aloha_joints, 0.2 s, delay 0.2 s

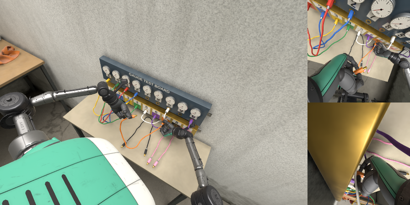R joints 54 20 -66 63 93 -45 130, 587 64 89, 32 95 -5, -8 -3 -100, 2, tips 18 36 106, 18 59 107, 7 46 62, -10 43 55, -22 42 51. L joints 97 78 -96 119 109 -63 95, 405 171 268, -21 -86 -47, -51 -31 80, 3, tips 18 -34 105, 18 -60 107, 6 -45 62, -10 -44 56, -22 -42 51. Torso joints 320. Base. Camera 46 -104 967, 58 26 -77, 50 -86 8
[1.700, 1.369, -1.667, 2.076, 1.900, -1.103, 1.661, 0.03, 0.018, -0.034, 0.105, 0.018, -0.060, 0.107, 0.006, -0.045, 0.062, -0.010, -0.044, 0.056, -0.022, -0.042, 0.051, 0.941, 0.341, -1.144, 1.102, 1.625, -0.778, 2.263, 0.02, 0.018, 0.036, 0.106, 0.018, 0.059, 0.107, 0.007, 0.046, 0.062, -0.010, 0.043, 0.055, -0.022, 0.042, 0.051, 0.320, 0.000, 0.000, 0.000]

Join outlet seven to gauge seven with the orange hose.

[1.701, 1.370, -1.666, 2.079, 1.899, -1.105, 1.663, 0.00, 0.020, -0.043, 0.102, 0.020, -0.051, 0.101, 0.006, -0.046, 0.061, -0.011, -0.043, 0.056, -0.022, -0.042, 0.051, 0.917, 0.406, -1.168, 1.230, 1.583, -0.748, 2.344, 0.00, 0.021, 0.059, 0.090, 0.023, 0.038, 0.092, 0.007, 0.046, 0.062, -0.010, 0.043, 0.056, -0.021, 0.042, 0.051, 0.320, 0.000, 0.000, 0.000]
